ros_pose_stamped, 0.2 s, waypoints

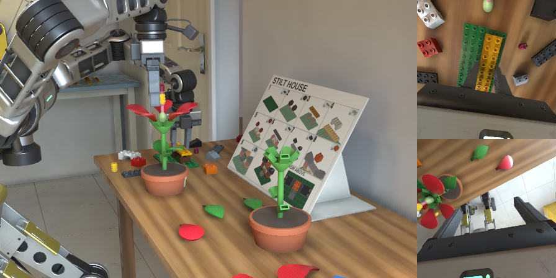R 362 -177 280, 0 0 -100, 0 -100 0, 110. L 445 239 51, -6 22 -97, 97 24 0, 31. Base. Camera 338 -1297 475, 12 96 -26, 99 -13 -2
right_pose: {position: {x: 0.3625, y: -0.1775, z: 0.2800}, orientation: {x: -1.000, y: 0.000, z: 0.000, w: 0.000}}
right_gripper: {position: 0.1100}
left_pose: {position: {x: 0.4447, y: 0.2395, z: 0.0506}, orientation: {x: -0.611, y: -0.784, z: -0.069, w: 0.089}}
left_gripper: {position: 0.0307}
base: {forward: 0.0000, left: 0.0000, turn_left: 0.000}

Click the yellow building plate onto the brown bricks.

left_pose: {position: {x: 0.4447, y: 0.2395, z: 0.0456}, orientation: {x: -0.612, y: -0.783, z: -0.069, w: 0.089}}
left_gripper: {position: 0.0010}
